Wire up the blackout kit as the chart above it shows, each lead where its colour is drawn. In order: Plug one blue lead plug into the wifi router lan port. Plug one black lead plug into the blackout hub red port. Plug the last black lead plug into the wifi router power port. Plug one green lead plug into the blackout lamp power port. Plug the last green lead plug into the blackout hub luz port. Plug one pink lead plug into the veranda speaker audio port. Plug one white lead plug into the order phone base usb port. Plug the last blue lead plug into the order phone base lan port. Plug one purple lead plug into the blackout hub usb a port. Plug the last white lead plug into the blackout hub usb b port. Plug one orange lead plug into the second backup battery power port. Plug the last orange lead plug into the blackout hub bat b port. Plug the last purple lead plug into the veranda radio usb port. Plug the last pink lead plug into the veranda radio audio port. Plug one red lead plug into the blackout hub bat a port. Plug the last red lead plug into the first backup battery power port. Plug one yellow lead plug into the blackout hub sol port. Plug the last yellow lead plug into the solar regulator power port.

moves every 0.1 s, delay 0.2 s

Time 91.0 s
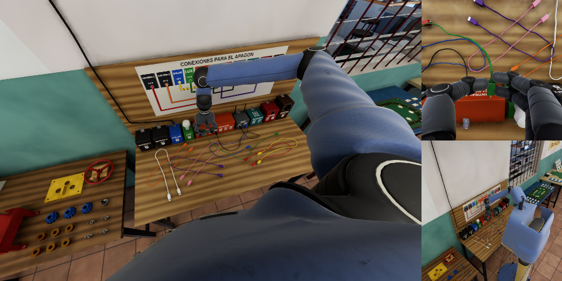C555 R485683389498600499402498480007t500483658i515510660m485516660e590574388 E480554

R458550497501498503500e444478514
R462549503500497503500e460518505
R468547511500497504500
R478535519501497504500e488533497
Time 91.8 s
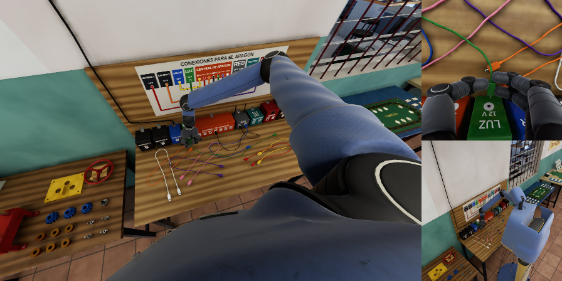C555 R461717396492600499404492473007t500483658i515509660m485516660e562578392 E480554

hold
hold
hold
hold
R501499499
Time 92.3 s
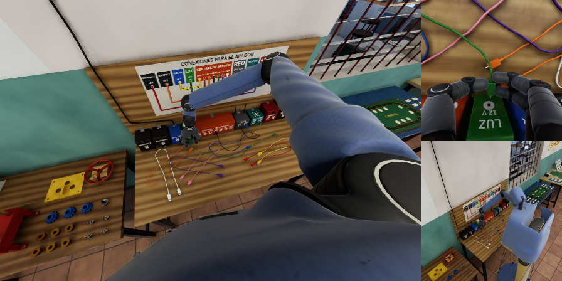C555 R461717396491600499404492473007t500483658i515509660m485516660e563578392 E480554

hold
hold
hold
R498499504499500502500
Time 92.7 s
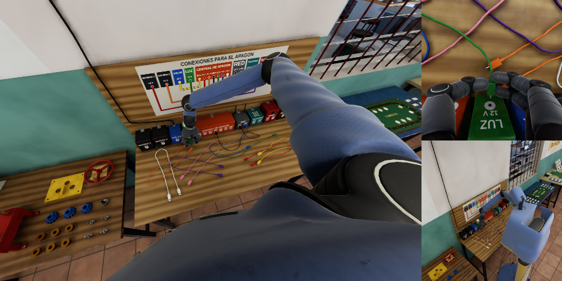C555 R461717396491600500404491473007t500483658i515509660m485516660e563578392 E480554

R497499509498500504500
R498499509499501503500
R498498506
R498498505
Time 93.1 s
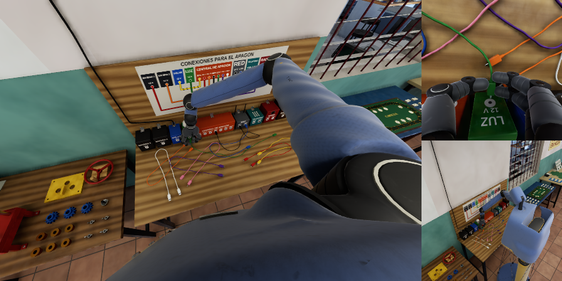C555 R460717399488599498404488474007t500483658i515509660m485516660e566579392 E480554

R498498504
R498498504
R498498504
R499498505
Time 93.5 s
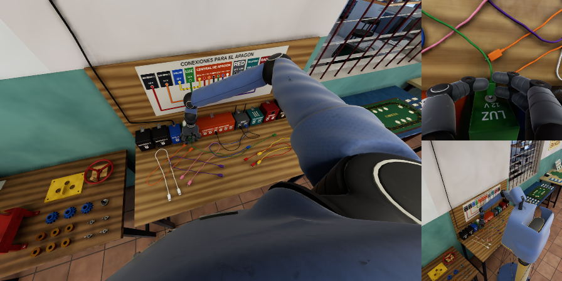C555 R460717401488599498404488474007t500483658i515509660m485516661e565579392 E480554

R498499505
R498499506
R498498508
R497498509
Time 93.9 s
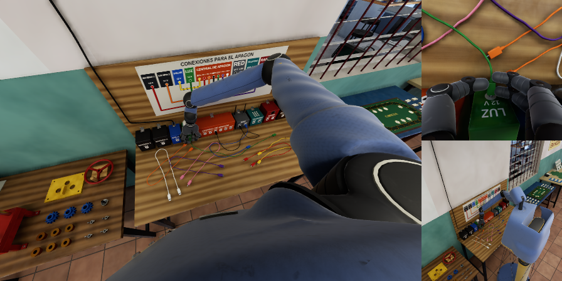C555 R459717403488599498404488474007t500483658i515509660m485516661e564579393 E480554

R497499508
R497498508
hold
hold
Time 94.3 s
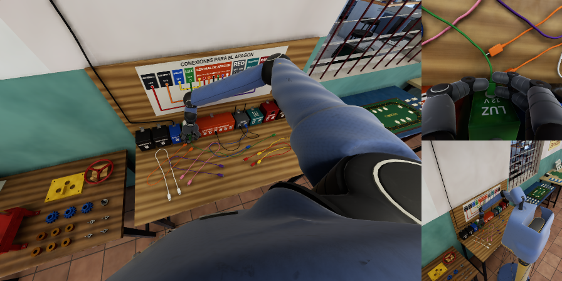C555 R459717404487599499405487472007t500483658i515509660m485516661e564579393 E480554

R499498502
R500498498
R500498497
hold
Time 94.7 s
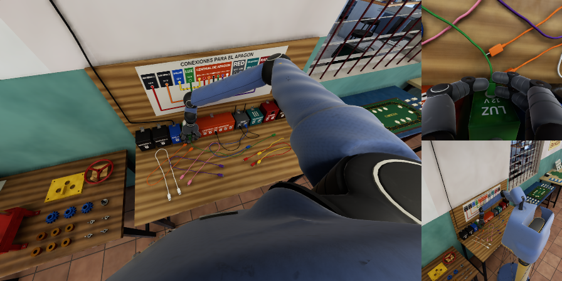C555 R459717403487599499405488473007t500483658i515509660m485516661e565579392 E480554

hold
Rt500509495i500493496m500491495
Rt500503497i500501498m500497497
Rt500495501i500510500m500504499
Rt500493501i500511500m500506499
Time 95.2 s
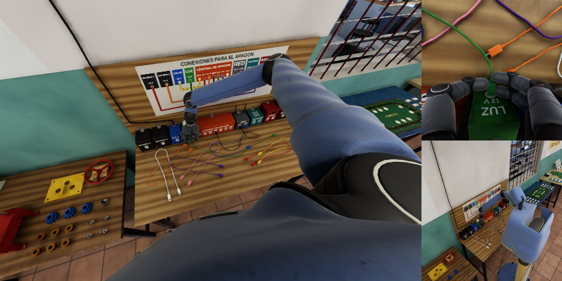C555 R460717403487599499404488473008t500483658i515510659m485516661e565579392 E480554

Rt500493501i500512501m500506499
Rt500496500i500506501m500506500
Rt500499500
hold
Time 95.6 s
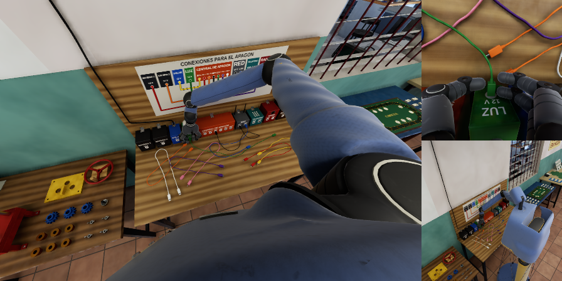C555 R460717403488599498404488474024t500476659i515522660m485522659e565579392 E480554

hold
hold
R501492497m500501501
R503481492500502499500e502487502
R512474486500507497500m500499501e508483502
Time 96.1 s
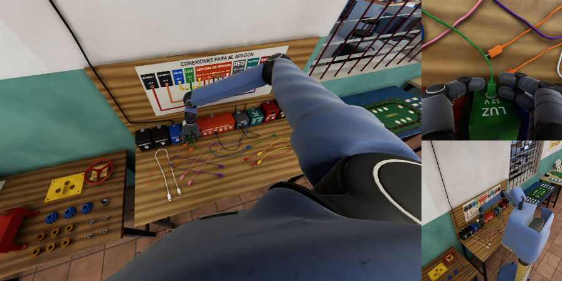C555 R460716402488599498404488474025t500476659i515522660m485524660e565579392 E480554

R526473480500514494500m500498500
R542480484500517494500
R555490496500516496500
R562498506499514498500e554498488
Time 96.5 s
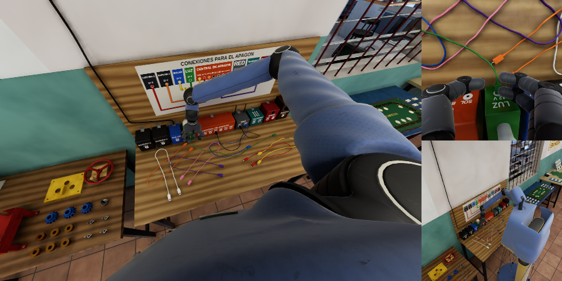C555 R474705396494600501400494494025t500476659i515522660m485523661e574572392 E480554

R562500509499513499500e554496486
R561500509499513499500e552496484
R561500508499513498500e551497482
R562498509500513498500e552496479
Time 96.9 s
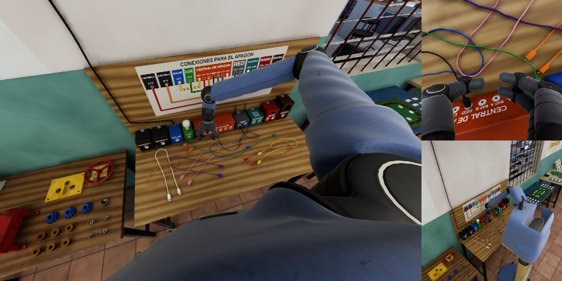C555 R497706400495600501401495511025t500476659i515522660m485523661e597570386 E480554

R563499509500513499500e550496477
R562499508500513499500e549497475
R563499509500513499500e546496474
R562498509499513499500e542495474
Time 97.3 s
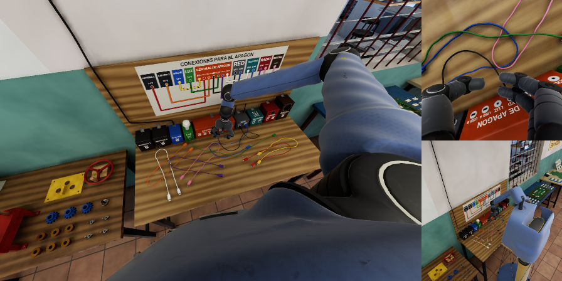C555 R524706404496600502405496530025t500476659i515522660m485523661e618568376 E480554

R561498509499513499500e540496473
R561499509500513499500e538497472
R562499509500513499500e535497472
R562498510500513499500e533496472
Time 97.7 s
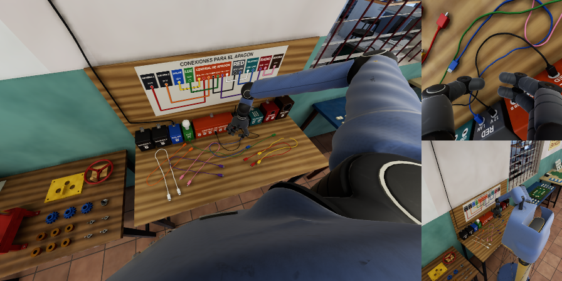C555 R554706409498600501414497550025t500476659i515522660m485523661e636566364 E480554

R562499509500513499500e529498473
R562499509500513499500e528497473
R562498509500512499500
R562499509499512499500
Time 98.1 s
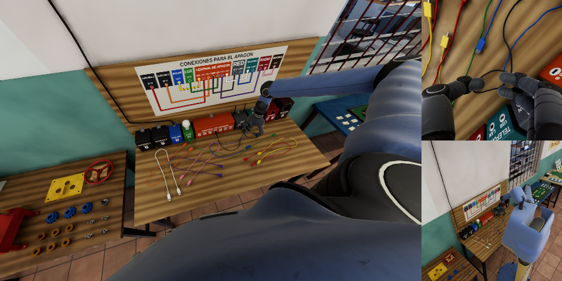C555 R578706413499600501424498564025t500476659i515522660m485523661e650564352 E480554

R562498509499513499500
R559505508500513498500e513500484
R554515508501512498500e507501491
R543521506501509498500
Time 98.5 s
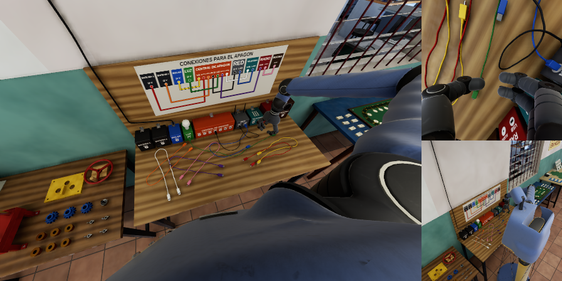C555 R607708418500600500439500579025t500476659i515522660m485523661e658563342 E480554

R530523504501506498500
R516517502502503498500
R505507500
hold
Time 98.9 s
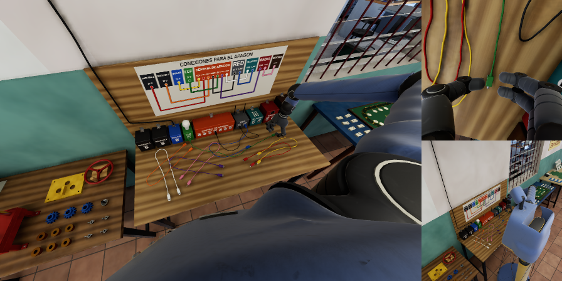C555 R619717419502600500445501584025t500476659i515522660m485523661e659565341 E480554

hold
hold
hold
hold
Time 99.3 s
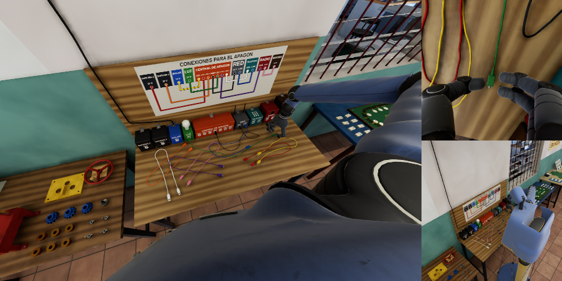C555 R619717420502600501445500584025t500476659i515522660m485523661e659566341 E480554

R498498499
hold
hold
hold
R500504499500501500500
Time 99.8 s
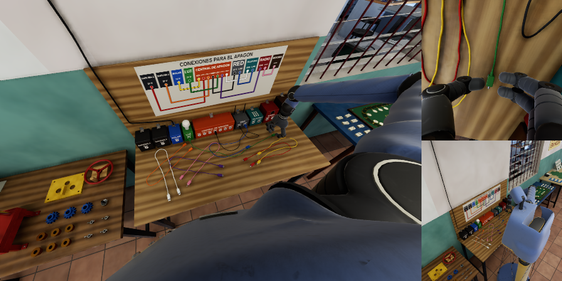C555 R619717419502600501445500584025t500476659i515522660m485523661e659566341 E480554

R500511499500502500500
R499515498
R499515498
R500511499
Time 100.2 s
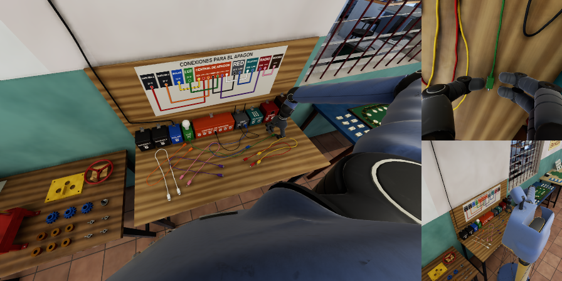C555 R619722419502600501447500585025t500476659i515522660m485523661e658567342 E480554

R500508498
R499504498
hold
hold
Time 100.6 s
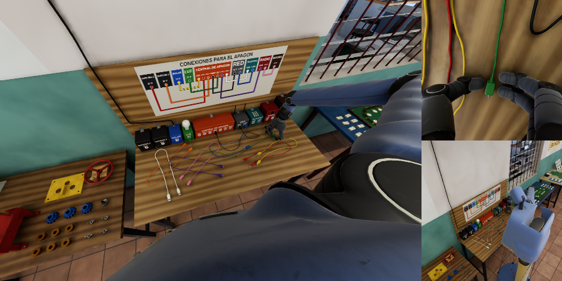C555 R619725420502600501447500585024t500476658i515522659m485522660e657569344 E480554

Rt500504500i500496501m500495500
hold
Ri500496500m500495500
R500501498t500503500i500496500m500495500
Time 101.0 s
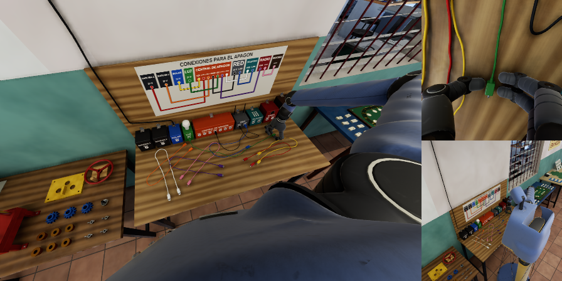C555 R619725420502600501447500585019t500479658i515520659m485519660e657569344 E480554

Ri500496501
Rt500503501i500496501m500496501
Rt500498501i500496501m500501501
Ri500496501m500501500
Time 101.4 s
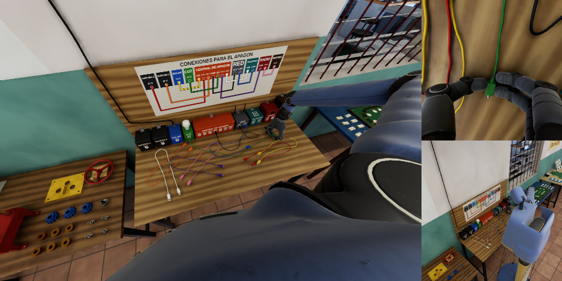C555 R619725420502600501447500585012t500481658i515515659m485515660e657569344 E480554

Ri500496500
Ri500496500
Ri500496501
Ri500496501
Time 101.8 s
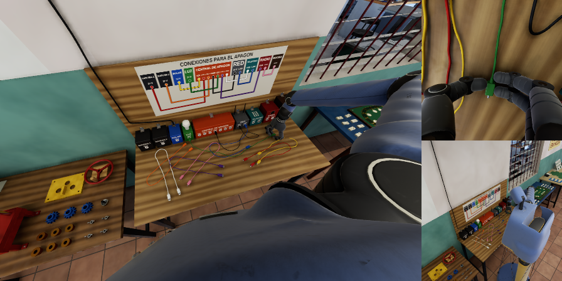C555 R619725420502600501447500585011t500480658i515511659m485516660e657569344 E480554

Ri500496501
Rt500501500i500501500
Rt500505499i500498499m500497499
Rt500509496i500495497m500494497
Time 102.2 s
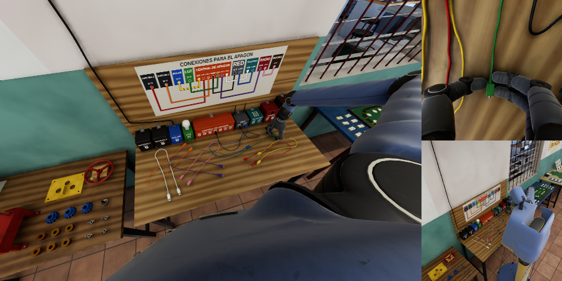C555 R619725420502600501447500585011t500480658i515510659m485516660e657569344 E480554

Rt500511495i500492496m500491496
hold
hold
Ri500492497
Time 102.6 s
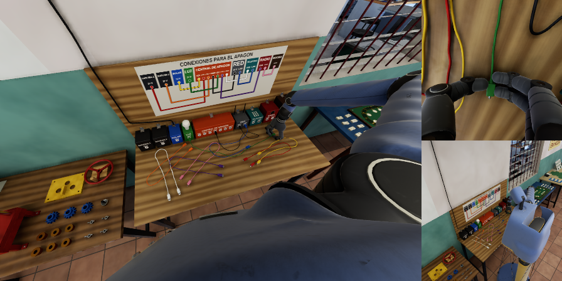C555 R619725420502600501447500585008t500482657i515510659m485515659e657569344 E480554

Rt500510496
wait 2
R500490498
R498479496500499500500
R491465488500497500500
R483457477500495500500e514485484
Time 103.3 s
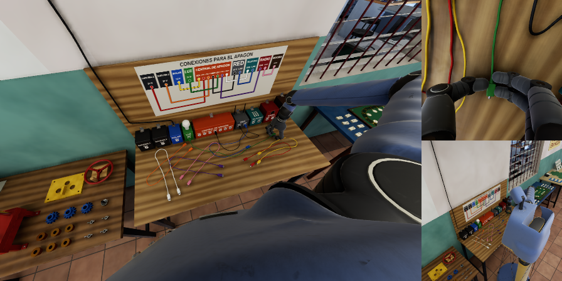C555 R618721419502600501446500584007t500483658i515510660m485515660e658568341 E480554

R476455469499493500500t500508497m500492497e516484480
R472457464499491501500t500509496i500491496m500491497e514489481
R471457463499491501500t500510495m500490496e512490483
R471458463498491501500i500490495
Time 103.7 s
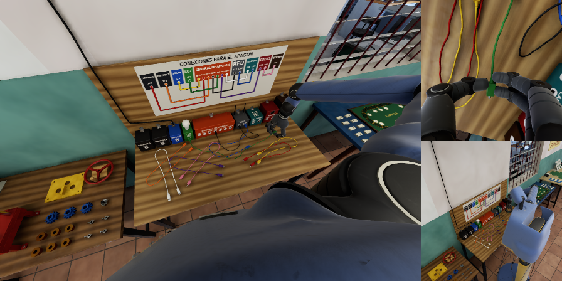C555 R609703408501600502438499578007t500483658i515510660m485515660e666561332 E480554

R469459463498490500500m500490495
R466460464498490500500
R459465468498489500500
R451472473498488500500
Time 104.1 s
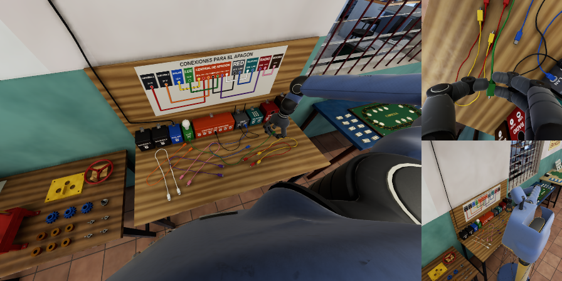C555 R596686393501600502428499569007t500483658i515509660m485515660e670558326 E480554

R444481481498488500500
R440488488498488500500e474496540
R438492491499487500500
R438492492499488500500
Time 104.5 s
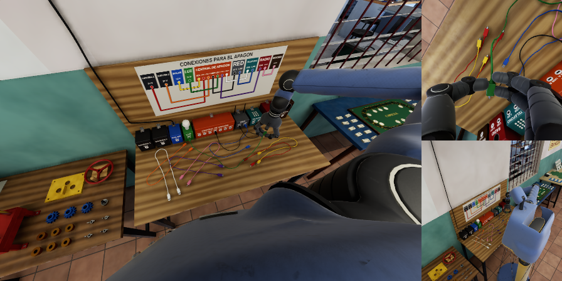C555 R571677385501600500415500553007t500483658i515509660m485515660e663557337 E480554

R438492490499488501500t500509496i500491496m500491496
R438491491500488501500t500507496i500493496m500492496e459498542
R439492491500487500500t500508496i500492496e456496542
R438493492500487500500e452499541
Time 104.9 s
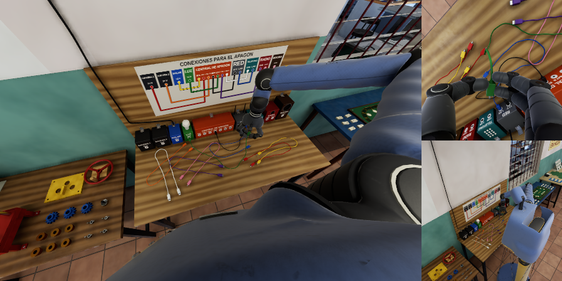C555 R544675381500600500407500537007t500483658i515510661m485515661e646556357 E480554

R439493492500488501500e451499537
R439493491500488501500
R439492491500488500500
R440495492499488501500e446498530
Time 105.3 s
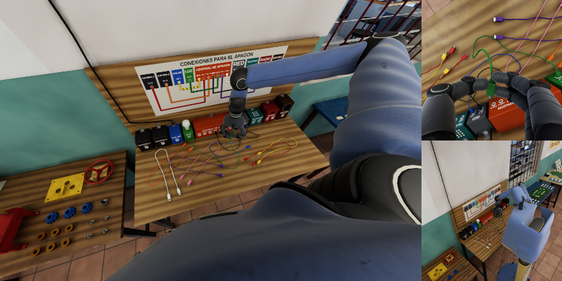C555 R522672379500600501402500522007t500483658i515510661m485515661e623555374 E480554

R448505501500486503500e458497521
R463518511500484506500
R493531520500487508500t500509495i500491495m500491495
R520539528500491510500t500510495i500490495m500490495e542525479
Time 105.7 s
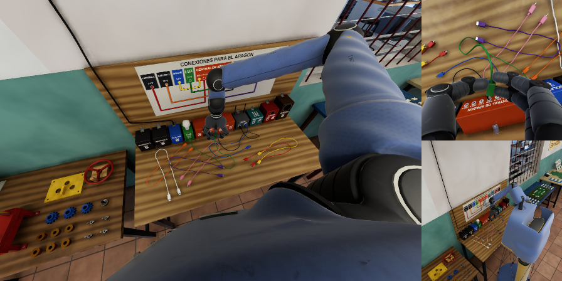C555 R500675379497600500400497501007t500483658i515510661m485515661e605555384 E480554

R534542530500493510500t500511494i500490494e552523473
R536542530500493510500e548523472
R534542530500493510500e543520473
R532543532500493511500e533519477
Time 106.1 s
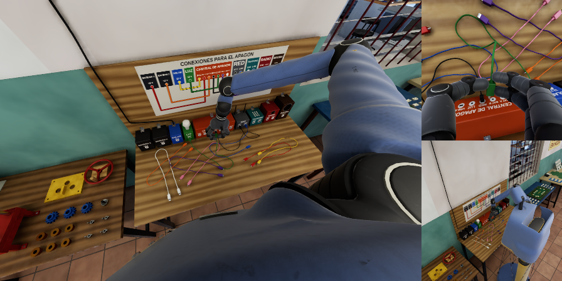C555 R509693392485599497402485488007t500483658i515509661m485515660e619565376 E480554

R526541535500492511500
R519539537499491512500
R510530533499492511500
R502519525499493509500
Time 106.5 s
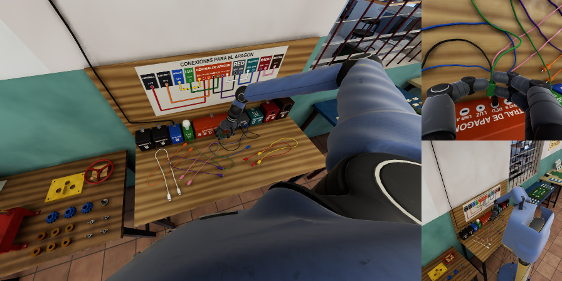C555 R520713408469595491409467476007t500483658i515509661m485515660e627573370 E480554

R500508513500496505500
R501501504501499502500t500509495i500491495
Rt500508496i500492496m500492496
Ri500493496
